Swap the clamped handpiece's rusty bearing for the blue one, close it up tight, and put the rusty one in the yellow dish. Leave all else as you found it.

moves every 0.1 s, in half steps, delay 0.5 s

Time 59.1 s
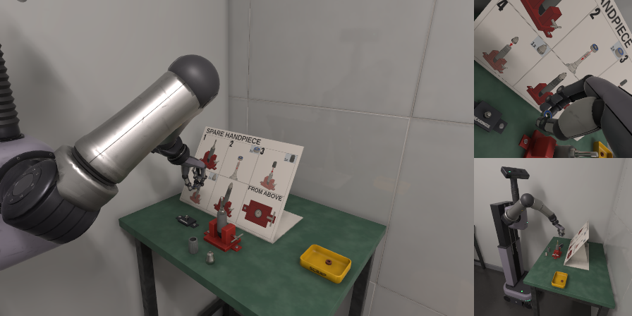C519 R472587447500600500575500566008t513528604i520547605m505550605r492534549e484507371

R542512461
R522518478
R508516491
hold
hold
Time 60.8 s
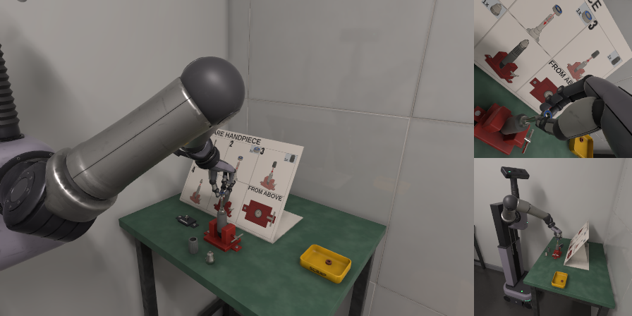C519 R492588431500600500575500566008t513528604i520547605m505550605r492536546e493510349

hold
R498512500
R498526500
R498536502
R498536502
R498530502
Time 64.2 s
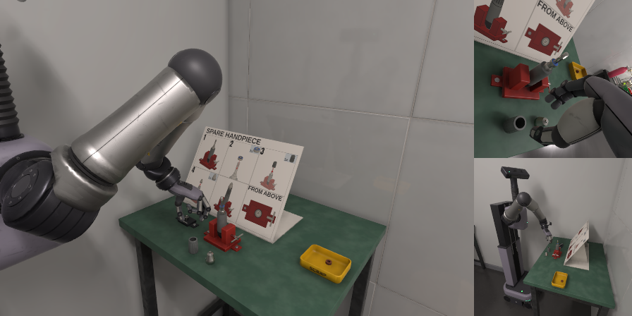C519 R472602418500600500599500511037t513514605i520564605m505564605r492534555e484508372

hold
R496512499
R496524499
R498536500
R498538502
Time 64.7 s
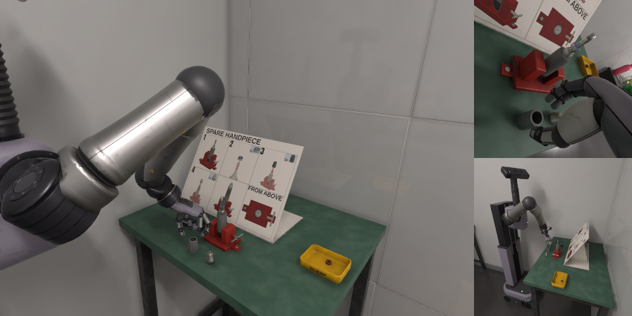C519 R472612418500600500599500511037t513514605i520564605m505564605r492534555e485513378

R498536502
R498528500
R498518500
hold
hold
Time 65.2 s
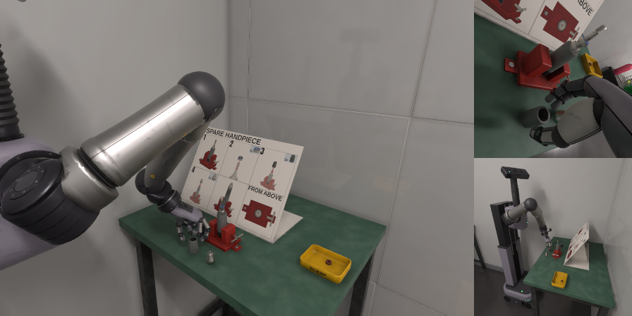C519 R472617418500600500599500511037t513514605i520564605m505564605r492534555e485517381

hold
Rt500505500i500496500m500496500
Ri500495500m500495500
Rt500506500i500495500m500495500
Rt500505500i500495500m500495500
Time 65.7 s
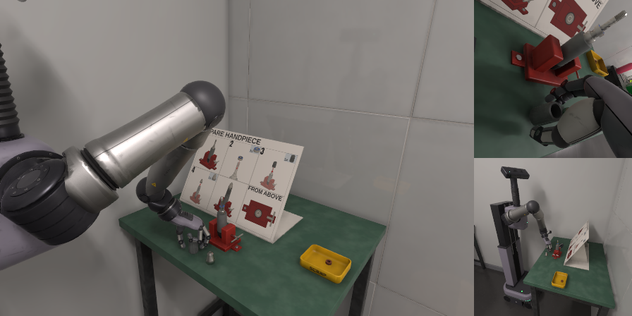C519 R472621418500600500599500511037t513514605i520564605m505564605r492534555e485520384

Rt500505500i500495500m500495500
Rt500505500i500495500m500495500
Rt500505500i500495500m500495500
Rt500502500i500499500m500499500
Rt500507498i499498499m500498499r500500499
Rt501511497i499496499m500496498r500500497
R498496500t501513496i499495498
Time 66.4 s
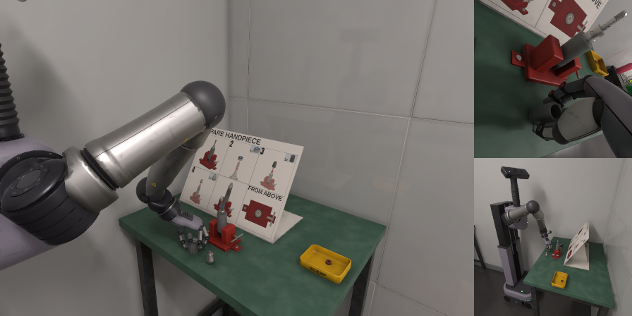C519 R472621418500600500599500511023t513521605i520557605m505557605r492534555e485520384

R500482500i499493498m500493497
R500462500r500500498
R498432500r500500498
R498404500m500494498r500500498
R498378500e494430424
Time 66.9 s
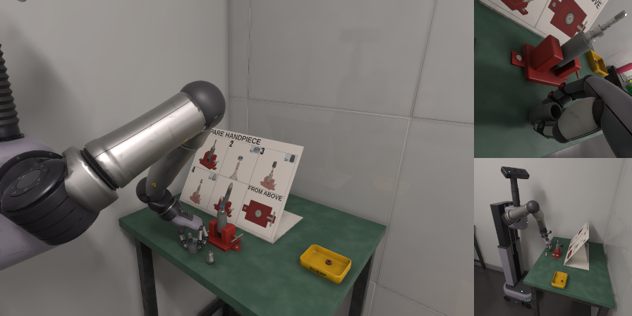C519 R472621418500600500599500511020t513523605i520556606m505555605r492534554e485520384

R500364502r500500498e492432411
R509362508e492442411
R523372516e494458420
R549404533r500501498
R573440548
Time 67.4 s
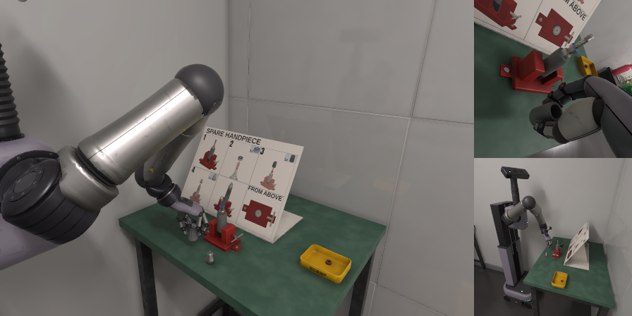C519 R472608418500600500599500511019t513523604i520555605m505555605r492534551e484513378

R584472554
R580492551
R556508537r500501499
R531518520
R512516510
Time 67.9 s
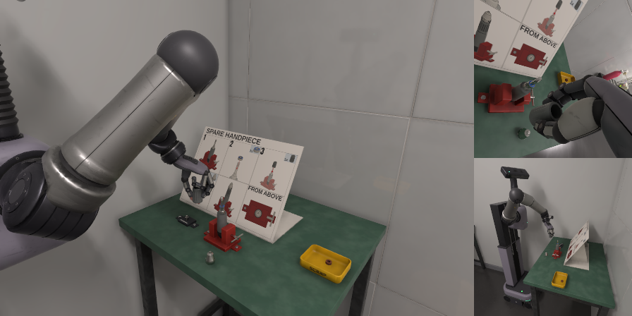C519 R478582422500600500599500511019t513523604i520555605m505555605r492534548e483501360

hold
hold
hold
hold
R498512500
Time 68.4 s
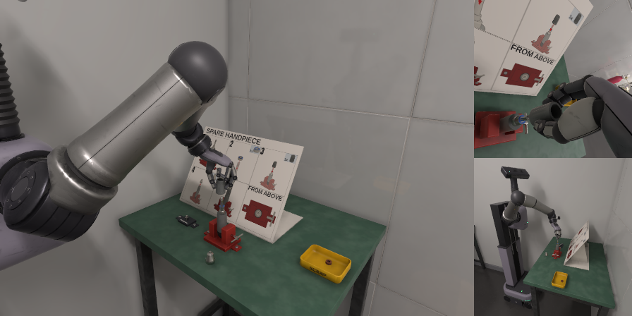C519 R492582430499600500599501511019t513523604i520555605m505555605r492536547e486505361

R498528500
R498540500
R498546500
R498540500
R496534499
R496528499
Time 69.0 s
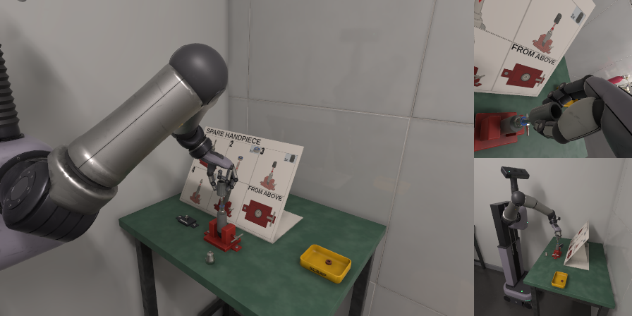C519 R492584430500600500599500511019t513523604i520555605m505555605r492536547e486505362

R496526499
R498526500
R498522502
R498516502
hold
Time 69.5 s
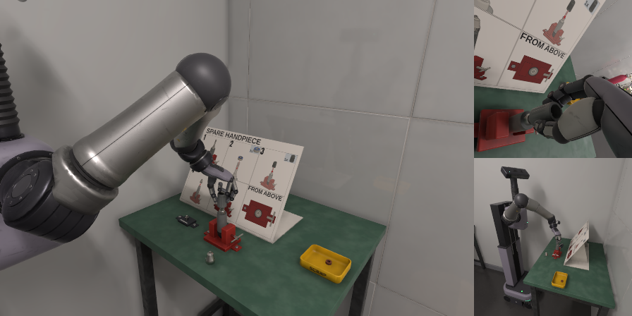C519 R492593430500600500599500511019t513523604i520555605m505555605r492536547e488509366

R498500500
hold
hold
Rt500506499i500497499m500497499
Rt500501500i500500501m500499500
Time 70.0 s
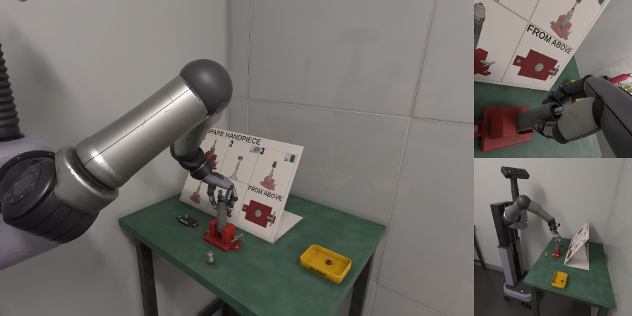C519 R492598430500600500599500511019t513523604i520555605m505555605r492536547e488511368

Rt500498500i500502500m500502500
R498498500t500497500i500503500m500503500
R498484500t500496500i500504500m500504500
R498466500t500494500i500506500m500506500r500499502
R498442502m500505500r500499504
R495430495500502500500t500497500r500498506
R487436469500510500500r500499505
R479454437500522500500r500499505
R472478409500532500500r500500503
R470502397498536500500
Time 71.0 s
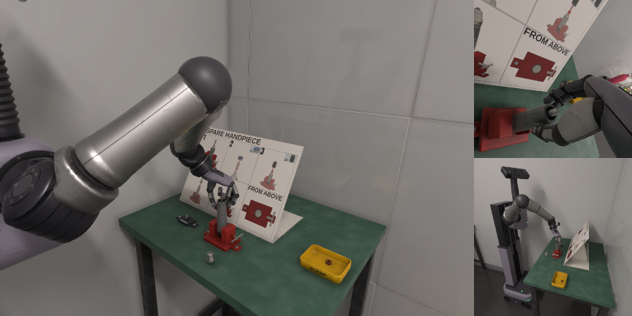C519 R492594430500600500599500511031t513517605i520561606m505561605r492535548e488510367

R473540406498532500500
R477574427498526500500e515520507
R486600457e521536538
R491608482e522546559
R497600495e517548562
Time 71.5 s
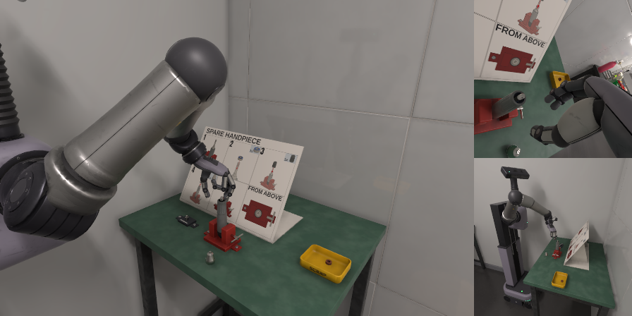C519 R489584419500600501600500498035t513515605i520563605m505563605r492534555e486504358

R496586499e513546553
R496562499
R496544499
R498522500
hold
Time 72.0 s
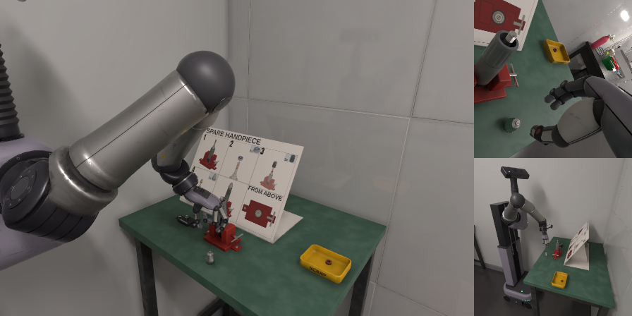C519 R485602407500600500599500483035t513515605i520563605m505563605r492534555e489508360

hold
hold
R500514502
R500528502
R500540502
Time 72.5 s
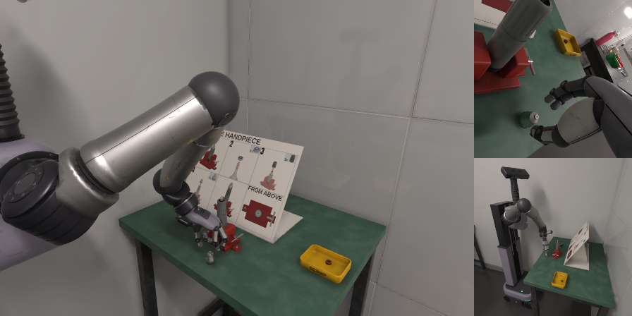C519 R485613407500600500599500483035t513515605i520563605m505563605r492534555e491515368

R498544500
R498540500
R498534500
R498522500
hold
hold
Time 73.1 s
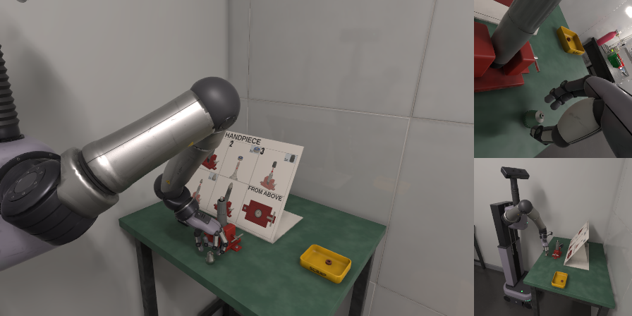C519 R485617407500600500599500483035t513515605i520563605m505563605r492534555e492518371

hold
Rt500505500i500495500m500495500
hold
Rt500506500i500495500m500495500
Rt500506500i500494500m500495500
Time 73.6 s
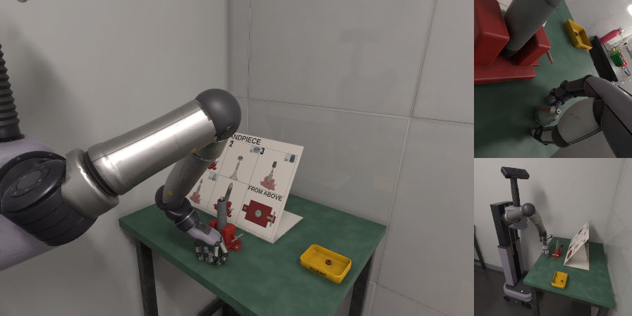C519 R485624407500600500599500484035t513515605i520563605m505563605r492534555e492523374

Ri500495500m500495500
Rt500506500i500494500m500495500
Rt500506500i500494500m500495500
Rt500502500i500494500m500499500
Rt500507498i499498499m500498499
Rt501514496i498496498m500495497r500500498
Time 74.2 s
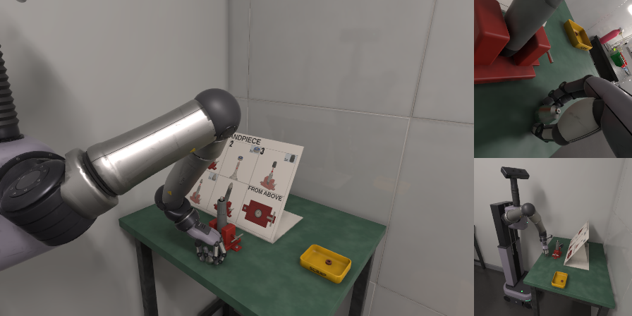C519 R485624407500600500599500484026t513519605i520557605m505557605r492534555e492523374

Rt502520494i498494497m499492497
Rt502520494i499492497m499492497r500500497
R498494500i499491497
R498480500m500491496r500500498
R498456502t501516496i498493498m500492497r500500498
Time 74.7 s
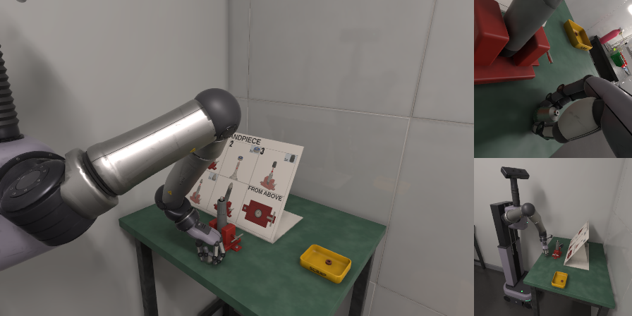C519 R485624407500600500599500484020t513520605i521551606m506553606r492534555e492522374

R498432502t501513496i499494498m500493497r500500498
R498408500500498500500r500500498
R498388500500496500500r500500498
R498376502500494500500r500501498e484436420
R499370506t501515496
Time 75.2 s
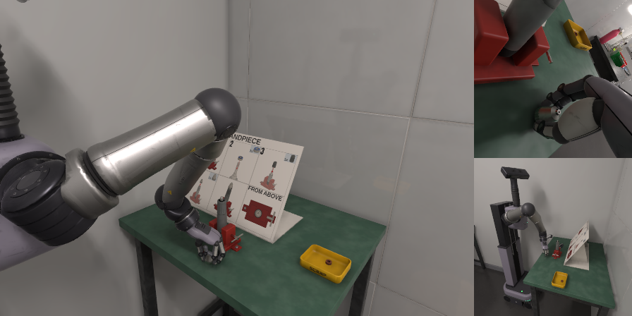C519 R485623407500600500599500484017t513523605i520552605m505553605r492534552e492522374

R504380521498496500500t501517495i498493498m500492497r500501499
R510400545498496500500t501519495i498492498r500501499
R518430570
R522460589t500513497i499494498m499493497r500501499
R524484592
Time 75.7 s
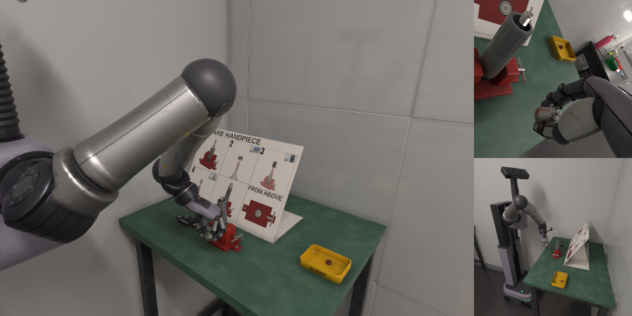C519 R485600407500600500599500486017t513522604i521552605m505553605r492534548e489507358

R521498585t501515496i499493498
R516508566t501517495i499492497m500492496
R509516540t501518494i499491497m500491496
R503516519
R501510506t501516495i498493498m500493497
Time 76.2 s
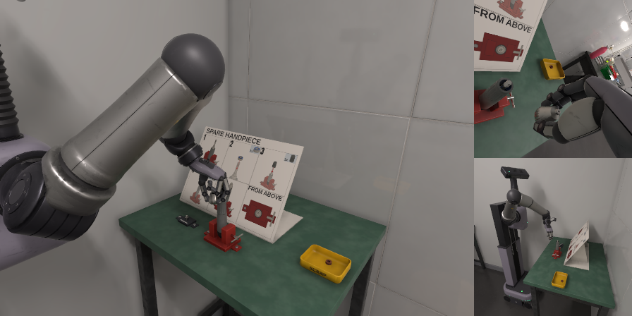C519 R488583417500600500599500488017t513523605i520552606m505553605r492536547e485503357

Rt500513497i498495499m500494498
R498500500
Ri499494498
hold
R498502500
